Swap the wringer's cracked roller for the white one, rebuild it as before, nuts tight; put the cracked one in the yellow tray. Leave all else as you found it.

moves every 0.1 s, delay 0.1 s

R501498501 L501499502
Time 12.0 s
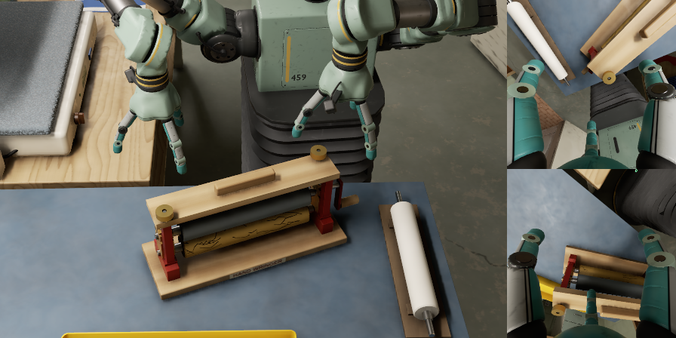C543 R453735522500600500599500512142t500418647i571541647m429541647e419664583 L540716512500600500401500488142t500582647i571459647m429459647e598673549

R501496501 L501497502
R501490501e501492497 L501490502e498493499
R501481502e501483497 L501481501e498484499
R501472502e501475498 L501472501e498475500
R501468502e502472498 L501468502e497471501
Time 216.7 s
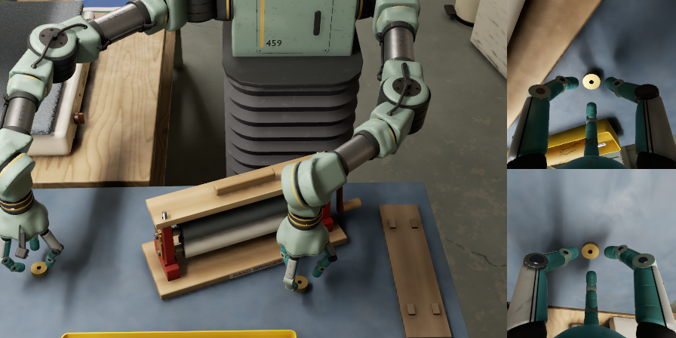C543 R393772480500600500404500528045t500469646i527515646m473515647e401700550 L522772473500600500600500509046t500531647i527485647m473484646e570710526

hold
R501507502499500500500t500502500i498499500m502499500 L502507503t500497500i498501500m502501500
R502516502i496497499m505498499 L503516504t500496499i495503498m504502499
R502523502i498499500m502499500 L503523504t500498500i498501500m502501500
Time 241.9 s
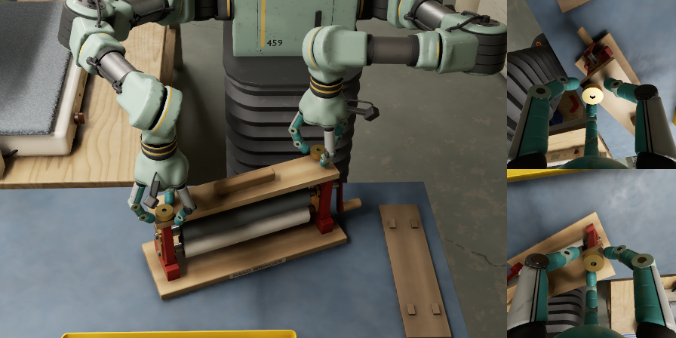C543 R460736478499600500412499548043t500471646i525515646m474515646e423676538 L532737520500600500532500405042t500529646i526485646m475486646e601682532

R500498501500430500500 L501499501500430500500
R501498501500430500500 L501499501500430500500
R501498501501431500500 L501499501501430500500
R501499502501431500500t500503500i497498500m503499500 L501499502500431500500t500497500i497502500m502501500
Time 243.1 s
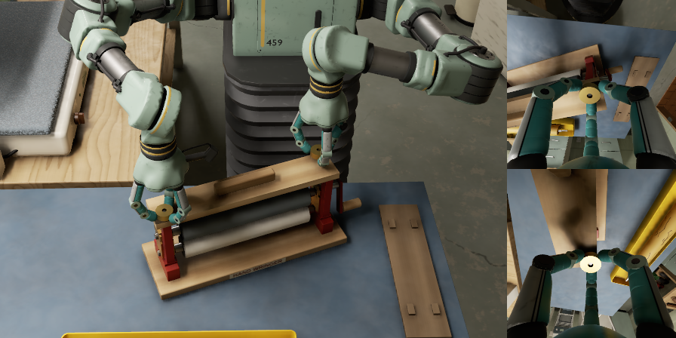C543 R460736477500600500483500402025t500479646i517510645m481511646e424673539 L532737520500600500580500561032t500521647i521488646m478487647e599695529

L501498501t500499500i501499500m504503500
R502498502500504500500i486491492 L501498501500504500500t500495498i494503497m506503497
R501498502500523500500 L501498501500523500500t500487494i484509492m515508492
R501498502500545500500 L501498501500545500500t500485493i481511490m518509490
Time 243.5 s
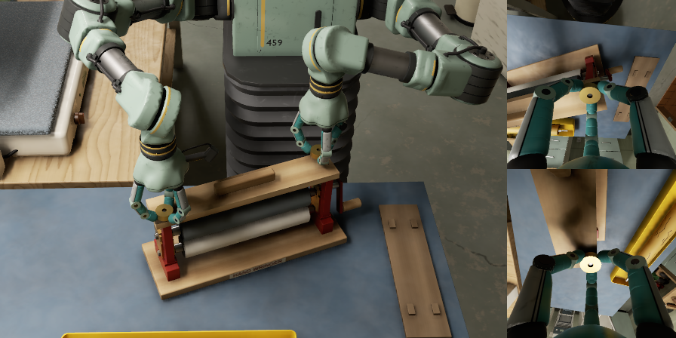C543 R460737477500600500482500402025t500480645i516510645m481511645e424673539 L532737520500600500580500560027t500519646i520489646m481489646e599695529

R501498503500562500500t500513494i485491492m517488491 L501497501499562501500m517508491
R501498503500568501500t500515493i482489490m519486489 L501497501499568501500i483511491e503486503
R502499503500569501500t500517491i479488487m522485486 L501497501499570501500
R502499503499570500500t500518491i478487486m522484486 L500497502500570500500t500484492i481512489m520508489
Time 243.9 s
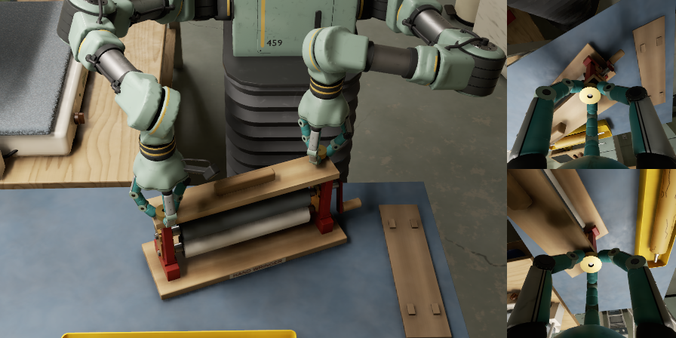C543 R460737477500600500429500430025t500480645i517510645m482512645e424674539 L532737520500600500600500503024t500518646i518489645m481491645e601690530

R502498503499570500500 L500497502500570500500t500482491i479514487m522510488
R502498503499570500500m522483485 L501497503500570500500t500480490i477515485m525511486
R502498503500570500500 L501497503499570500500
R503498503500570500500 L501497503499569500500
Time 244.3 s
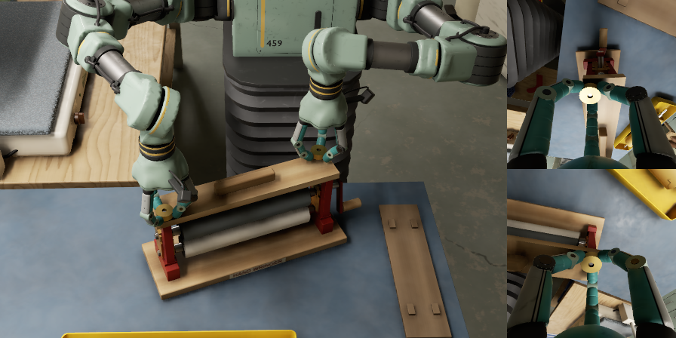C543 R460737477500600500400500505024t500481645i517510645m482512645e423675539 L532737519500600500570500428024t500518646i518489645m481491645e601685531

R503498503500570500500 L502497504500569500500i477515485
R503498503500570500500 L502497504500570500500
R503498503500570500500m521483486 L503497504500570500500
R504498503500569501500 L503497504500570500500t500480489i477515485m525509486
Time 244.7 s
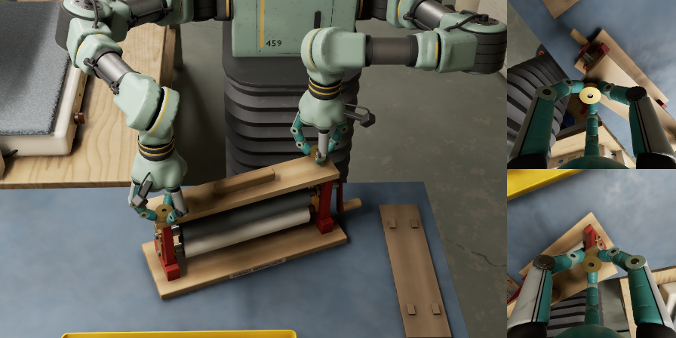C543 R459737477500600500436500577024t500480645i517509645m483512645e423677538 L531737519500600500495500400024t500518646i518490645m481491645e601680532

R504498503500569501500 L503498503500569500500
R504498502500570500500 L504498503500570500500
R504498502499570500500i477488486m520482486e502512495 L504497503500570500500
R504499502499570500500 L504497503500570500500
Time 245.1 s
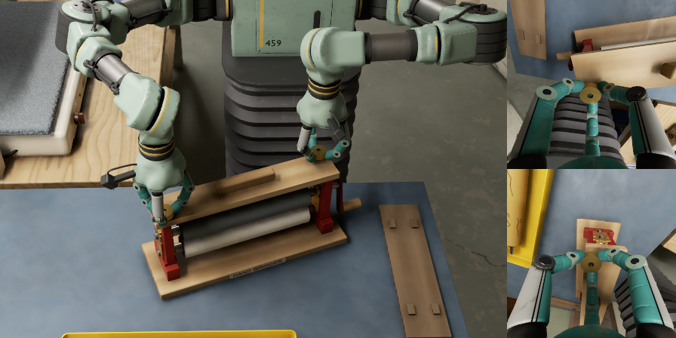C543 R459737478500600500513500599024t500480645i517509645m483512645e422678538 L531737520499600500423499437024t500518646i518490645m482491645e601676534

R504499501500569501500 L504498502500569499500
R503498501500570500500 L504498502500569500500
R503499501500570500500 L504498501499569500500
R503499501499570500500 L504497501499569500500
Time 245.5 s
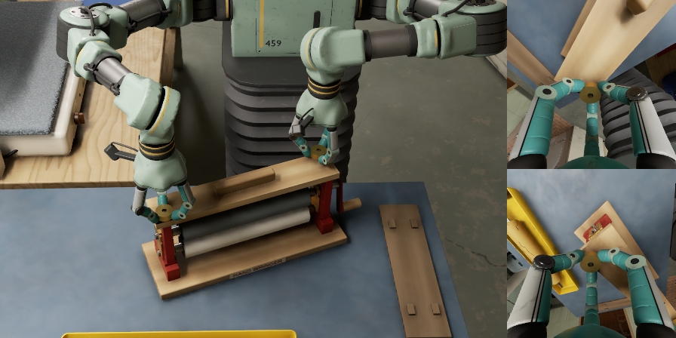C543 R460737478500600500582500557024t500480645i517509645m482511645e422682537 L531737520500600500401500514024t500518646i519491645m482491645e601673535

R503499501500569500500 L504497500499570500500
R503499500500570500500 L503498500499570499500i476514485m524508487
R502499500500570500500 L503498500500570499500
R502499501500570501500 L503498500499569500500
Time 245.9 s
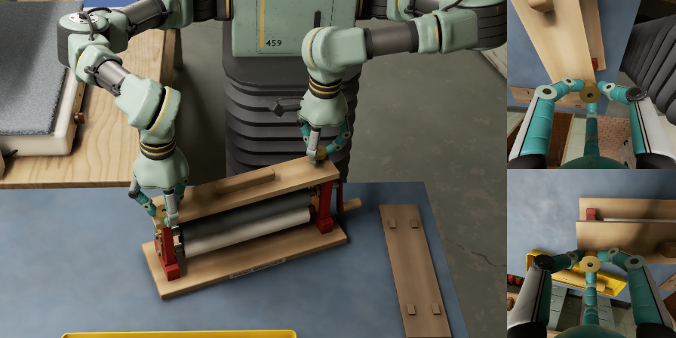C543 R460737478500600500598500479024t500479646i516509645m482510645e422685537 L531737520499600500443499582024t500518646i520491646m483491645e601671536

R501499501499569501500 L502497500500569500500
R501499501500566500500t500515493i484491491m516487491 L502497500499566500500t500485492i481511489m517507490
R501499502499549500500t500505498i494497497m506496497 L501497500499549500500t500495498i493504497m506503497
R501499502500525500500t500499500i501500500m500501500 L501497500499525500500t500501500i500499500m499500500
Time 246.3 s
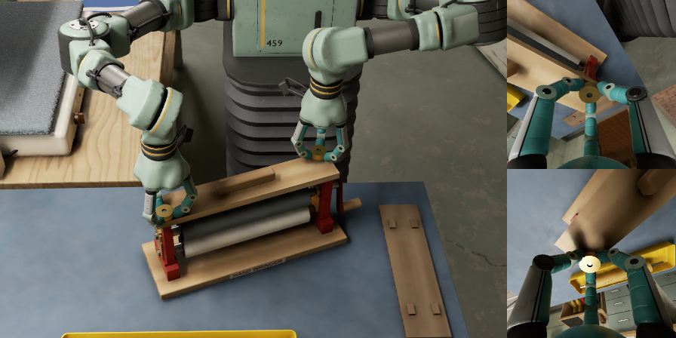C543 R460737478499600500551501414024t500479646i516509645m481510645e422687536 L532737520499600500521500598024t500518646i520491646m484489645e600668536

R501499502500488500500t500498500i502501500m499501500 L501498500500488500500t500502500i501499500m498499500
R501499502500458500500t500496500i503501500m498501500 L501498501500458500500t500503500i502499500m498498500
R501499501500438500500t500496500i503501500m497501499 L501499501500438500500t500503500i503498500m497498500e500509496
R501498501500432500500t500495501i506503501m496503500 L501499501500432500500t500508500i506495500m494497501
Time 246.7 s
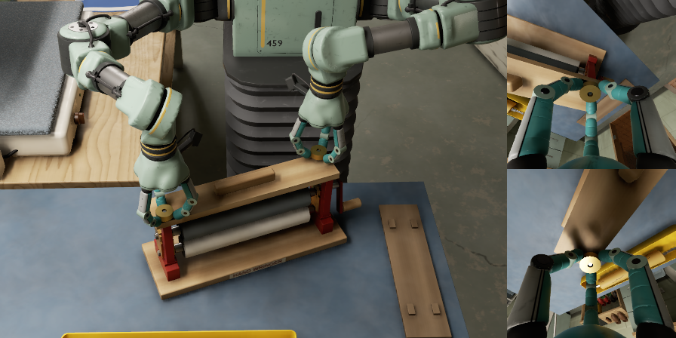C543 R460737478500600500548501412029t500477646i518511645m479511646e421688536 L532737520500600500524500597029t500522647i522490646m481489645e600668536

R501498501500431500500i506503501 L501499501500431500500t500508500
R501498501500431500500t500497501i505503501 L501499502500430500500t500505500i502497500m496498501
R501498502500430500500t500498500 L501499502500430500500i499499500
R501498502500430500500m499501501 L501499502500430500500m498499500
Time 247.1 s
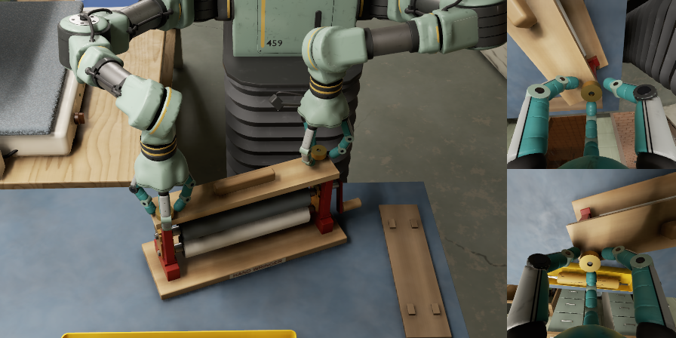C543 R460737478500600500597500475040t500472647i524513646m475514646e421684537 L532737520500600500446500584043t500530647i527485646m476486646e600671535

R501498502500430500500 L501499501500430501500
R501499502501430500500 L501499501500430501500
R501498501500430500500 L501499501500430500500
R501498501500431500500 L501499502500431500500
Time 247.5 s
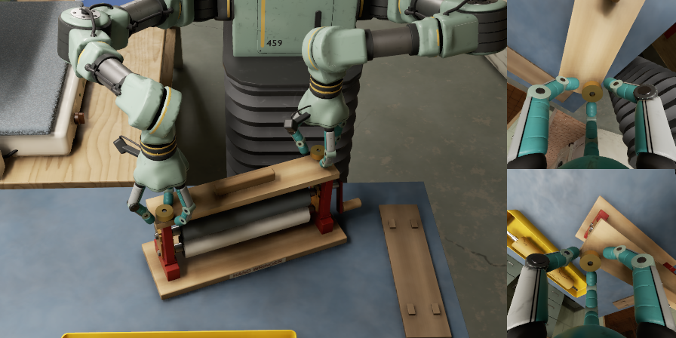C543 R460737478500600500584500554042t500471646i525514646m474515647e422682537 L532737520500600500401500517043t500529647i526485646m475485646e601673535

R501498501500431500500 L501499502500431500500
R500498502500431500500 L501499502500431500500
R501498502500430500500 L501499501500430500500e500514495
R501499502500430500500 L501499501500430500500
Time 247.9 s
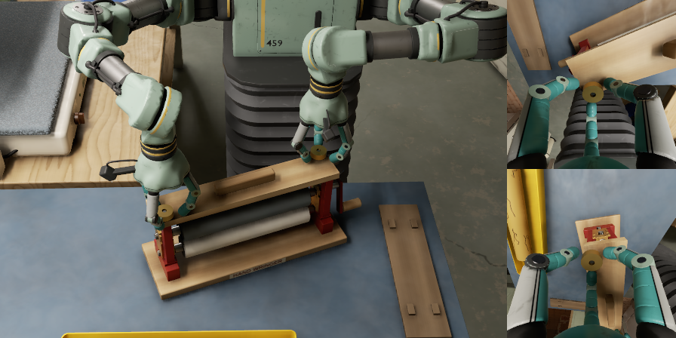C543 R460737478500600500517500599042t500471646i525514646m474515647e422679538 L532737520500600500420500440043t500529647i526485646m474485646e601676534

R501499502500430500500 L500499502500430501500
R501499501500430500500 L501499502500431500500
R501498502500431500500 L501499502500431500500
R501498501500431500500 L501499501500430500500
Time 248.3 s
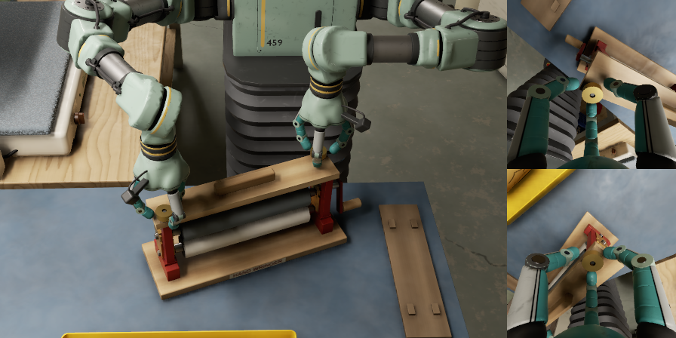C543 R460737478500600500439500579042t500471646i525514646m474515647e423677538 L532737520500600500491500400043t500529647i526485646m474485646e601680532

R500498502500431500500 L500499501500430501500
R501498501501430500500 L500499501500430501500
R501498501500430500500 L501499501501431500500
R501499501500430500500 L501499502501431500500
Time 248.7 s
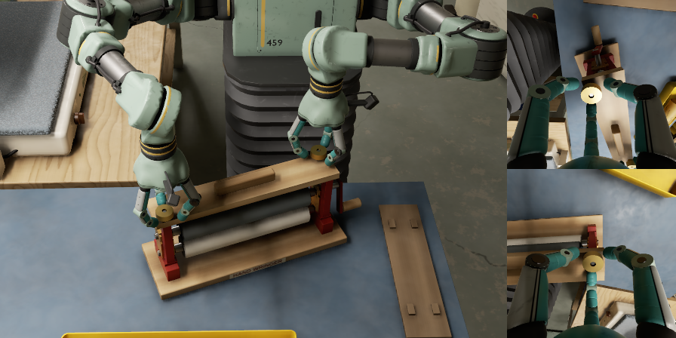C543 R460737478500600500400500509042t500471646i525514646m474515647e423675538 L532737520499600499567500426043t500529647i526485646m474485646e601684531

R501499502500430500500 L501499501501430500500
R500499502500430500500t500504500i497499500m504498500 L501499502500430500500t500496500i497502500m503502500e497520496
R501498502500430500500t500510500i492496500m505497500 L501499501500430500500t500490500i491505500m509505500
R501498501500434500500t500505500i497498500 L501499502500434500500t500495498i494503498m507504498
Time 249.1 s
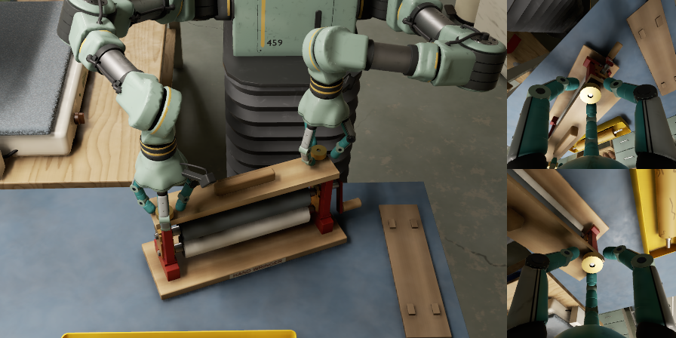C543 R460737478500600500426500433042t500471646i525514646m475515647e424674539 L532737520500600500600500499042t500529647i525485646m475485646e601690530

R501498502500452500500t500505500i496498500m505497500 L501499501500452500500t500498500i499501500m502501500
R501498502501472500500t500503500i497498500m505497500 L501498501500472500500t500499500i499501500m501501500
R501499502t500503499i496498499m504497498 L501499501t500490498i489506496m511507496
Rt500509496i489494495m512493494 Lt500482493i478512489m521512489
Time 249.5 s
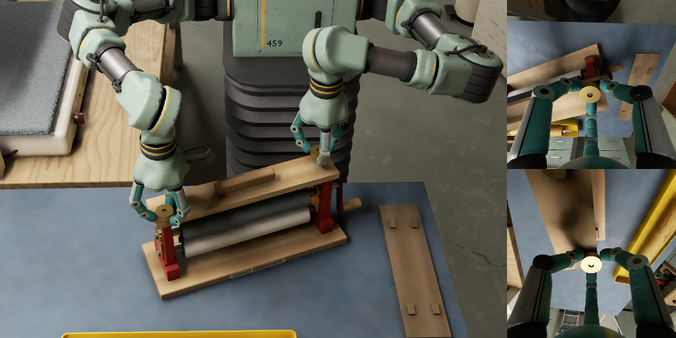C543 R460737478500600500480500402029t500479647i519511646m480512647e424673539 L532737520500600500582500558031t500523646i521488646m480488646e600695529

Rt500514493i483490490m519490489 Lt500480490i474514484m525514484
Lt500487494i481510490m518510490
Ri485491492 Lt500488494i482509491m517510491
R501498501499504500500 L501498501500503500500m517510490
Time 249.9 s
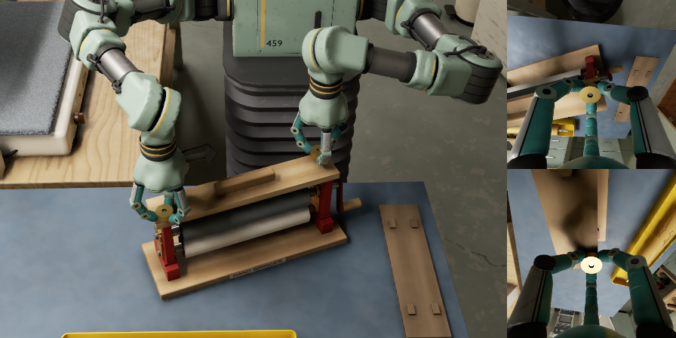C543 R460737478500600501482501402024t500481645i517509645m481511646e424673539 L532737520500600500580500560024t500519645i519490645m482490645e599695529

R501497501499522500500i485492492 L501498501500522500500t500487494i481509490m518510490
R501497501499543500500 L501499501499543500500t500487493
R501497501500559500500 L501499501499559500500t500486493i480510489m519510489
R501497501500565500500 L501499502500565500500
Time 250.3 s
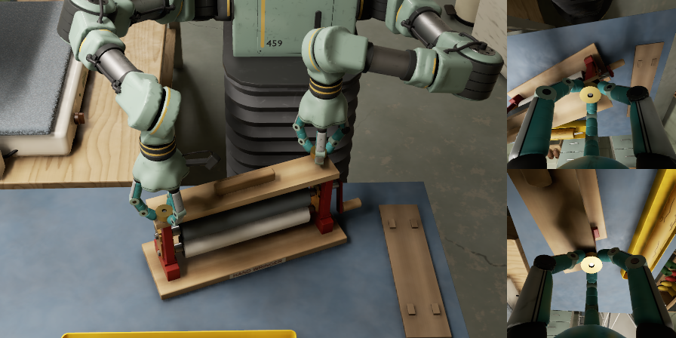C543 R460737478500600500454500411024t500481645i517509645m482511646e424674539 L532737520500600500594500534024t500519645i519490645m482490645e600693529

R501497501500566501500t500514494i483493491m518488490 L501498502500566500500t500485493i479511489m521511488
R501497501499566501500t500516492i480491489m520486488 L501498502500567500500t500483492i477512487m524512486
R501497502499566501500t500518491i478490487m522485486 L501499502500567500500t500482491i477513486m525512485
R501497502499567500500t500518490i477489486m524485484 L501498502500567500500
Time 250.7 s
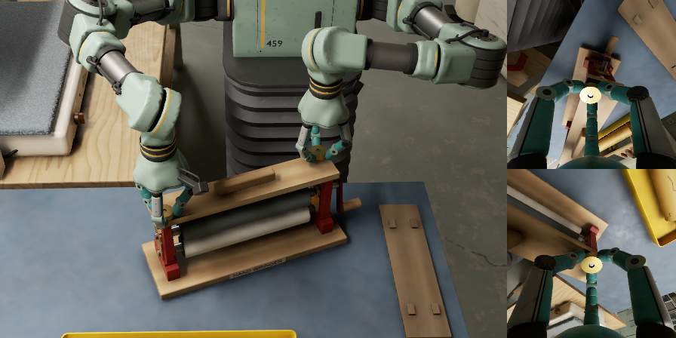C543 R460737477499600500405500469024t500481645i517509645m481511646e424675538 L532737520500600500590500457024t500519645i518490645m482491645e601687531

R501497502500567500500 L501498502500566500500
R501497502500567500500m524484485 L502498503500566500500
R502497503500567500500 L502499503500566500500
R502497503499567500500 L502498503500567500500
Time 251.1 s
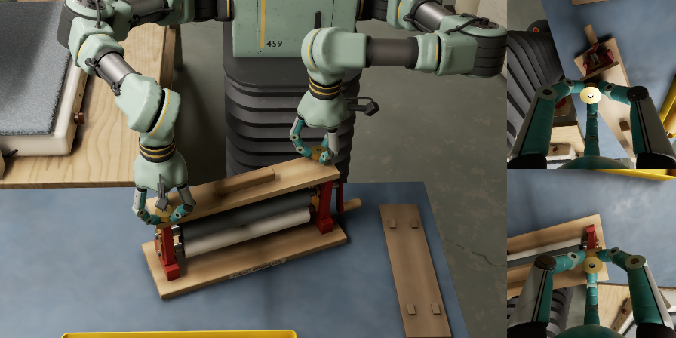C543 R460737477500600501411500546024t500482645i517509645m482511646e423676538 L532737519500600500534500406024t500519645i518490645m481491645e601682532

R502497503499567501500t500515492i478491488m521485487 L502499503500567500500
R502497503500566501500t500517491i476490486m523484485 L502498503500567500500
R503497503500566500500 L502499503500566500500
R503497503500566500500t500518491 L503498503500566500500
